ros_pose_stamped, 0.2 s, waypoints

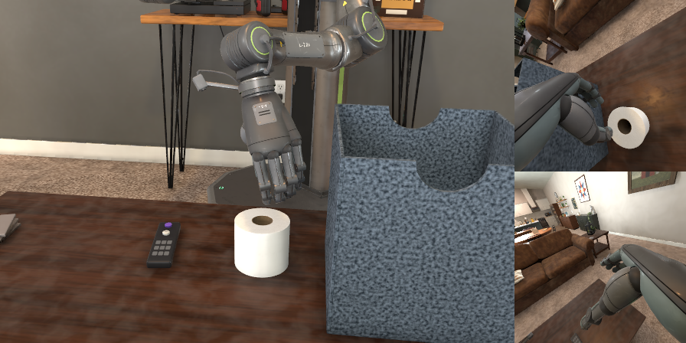R 704 86 690, 21 70 -68, 97 -22 8, 114, tips 18 -13 147, 25 124 148, 5 125 149, -15 125 145, -33 123 122. L 596 594 197, -26 -16 -95, -39 -88 26, 56, tips 18 -19 148, 25 -92 149, 5 -93 149, -15 -93 145, -33 -96 130. Camera 1138 1248 567, -58 -72 -38, -78 62 1
right_pose: {position: {x: 0.7043, y: 0.0860, z: 0.6901}, orientation: {x: -0.705, y: -0.585, z: -0.335, w: 0.222}}
right_gripper: {position: 0.1142}
right_thumb: {thumb_x: 0.0178, thumb_y: -0.0127, thumb_z: 0.1470}
right_index: {index_x: 0.0251, index_y: 0.1241, index_z: 0.1484}
right_middle: {middle_x: 0.0047, middle_y: 0.1247, middle_z: 0.1491}
right_ring: {ring_x: -0.0149, ring_y: 0.1251, ring_z: 0.1447}
right_little: {little_x: -0.0334, little_y: 0.1230, little_z: 0.1224}
left_pose: {position: {x: 0.5964, y: 0.5945, z: 0.1965}, orientation: {x: 0.964, y: -0.215, z: -0.113, w: 0.109}}
left_gripper: {position: 0.0559}
left_thumb: {thumb_x: 0.0176, thumb_y: -0.0189, thumb_z: 0.1480}
left_index: {index_x: 0.0246, index_y: -0.0924, index_z: 0.1489}
left_middle: {middle_x: 0.0049, middle_y: -0.0928, middle_z: 0.1490}
left_ring: {ring_x: -0.0149, ring_y: -0.0934, ring_z: 0.1451}
left_little: {little_x: -0.0332, little_y: -0.0957, little_z: 0.1302}

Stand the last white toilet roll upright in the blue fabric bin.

right_pose: {position: {x: 0.7045, y: 0.0858, z: 0.6900}, orientation: {x: -0.705, y: -0.585, z: -0.335, w: 0.222}}
right_thumb: {thumb_x: 0.0177, thumb_y: -0.0126, thumb_z: 0.1470}
right_middle: {middle_x: 0.0047, middle_y: 0.1246, middle_z: 0.1491}
left_pose: {position: {x: 0.5902, y: 0.5959, z: 0.1558}, orientation: {x: 0.965, y: -0.214, z: -0.109, w: 0.105}}
left_gripper: {position: 0.0564}
left_thumb: {thumb_x: 0.0176, thumb_y: -0.0190, thumb_z: 0.1480}
left_index: {index_x: 0.0245, index_y: -0.0920, index_z: 0.1490}
left_middle: {middle_x: 0.0049, middle_y: -0.0933, middle_z: 0.1490}
left_ring: {ring_x: -0.0149, ring_y: -0.0936, ring_z: 0.1451}
left_little: {little_x: -0.0332, little_y: -0.0958, little_z: 0.1301}
